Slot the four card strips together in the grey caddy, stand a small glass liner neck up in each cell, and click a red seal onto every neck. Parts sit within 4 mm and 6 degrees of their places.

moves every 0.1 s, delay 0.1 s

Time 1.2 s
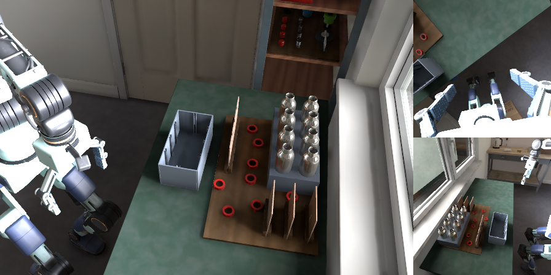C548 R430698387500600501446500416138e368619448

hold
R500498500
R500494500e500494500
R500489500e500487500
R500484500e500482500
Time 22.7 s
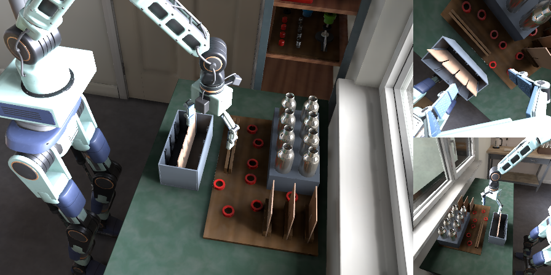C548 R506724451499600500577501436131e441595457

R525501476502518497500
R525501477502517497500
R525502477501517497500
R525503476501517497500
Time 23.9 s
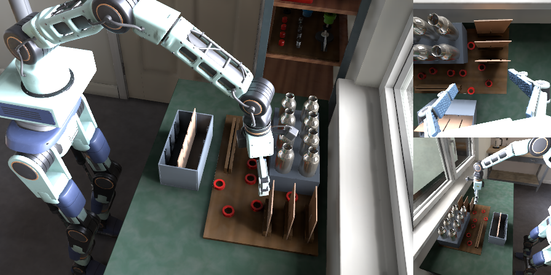C548 R539727420513599502505502400131e457618446

R518514483499513497500
R513515489499509498500
R507513493500505498500
R503510497
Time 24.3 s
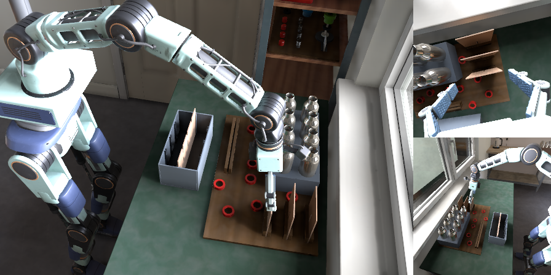C548 R548733412516599499484501401131e463630445

R501506498
R500503500499500500500
hold
hold
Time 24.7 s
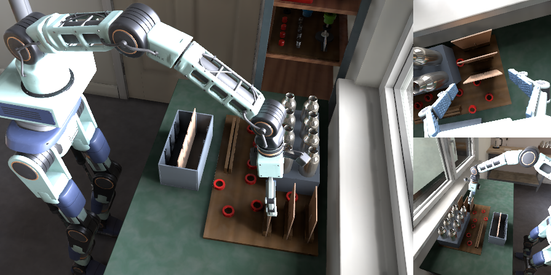C548 R548736411517599498483501401131e463631445

hold
hold
hold
R500505500
R500511500
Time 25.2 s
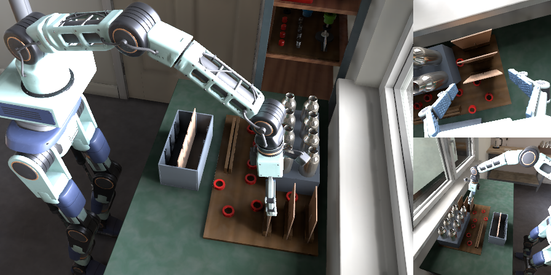C548 R548736411517599498483501401131e463631445

R500515499
R500515499
R500512500
R500508500
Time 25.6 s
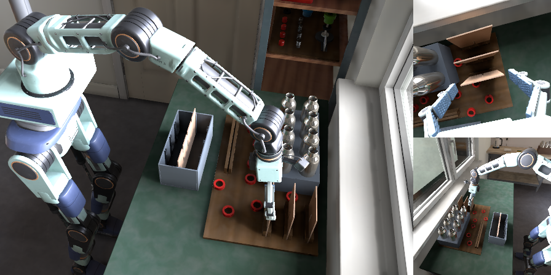C548 R548742411516599498483501401131e464634444

hold
hold
R500499500500500500475
hold
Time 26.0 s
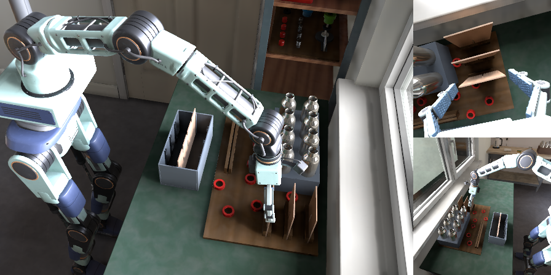C548 R548744411517599498483501401132e464635444

hold
hold
hold
hold
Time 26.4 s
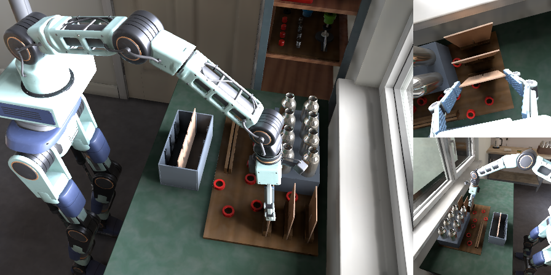C548 R548744411516599498483501401113e464635444

R500501500500500500492
hold
hold
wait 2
R500492500
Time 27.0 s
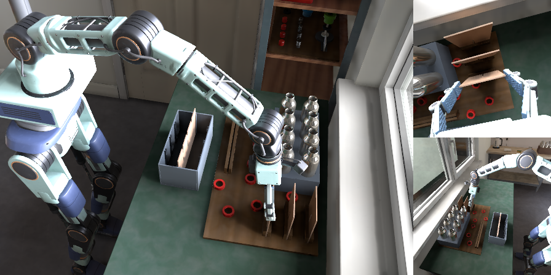C548 R548744411517599498483501401113e464635444

R500481500
R499467501500499500500
R495459503500497500500
R487457509500492500500
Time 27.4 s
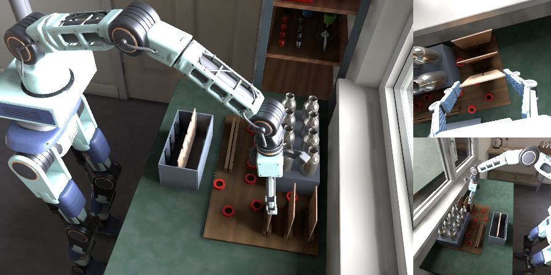C548 R547731412517599498485501401113e461626445

R479461515500486500500
R475469518500483501500
R473477518500482501500
R473484519500481501500
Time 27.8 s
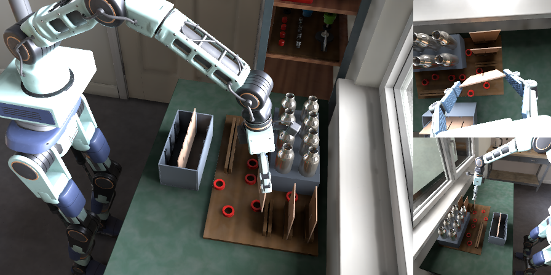C548 R537717419518598502509500400113e451609447

R472487519500481501500
R473490518500482501500
R473491518500482500500
R473492519500481500500
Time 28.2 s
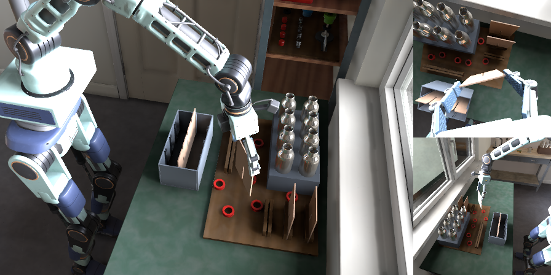C548 R525711427517598506537499407113e440599448

R472494519500481501500
R473495519499482501500
R473495518500482500500
R473495519500482500500
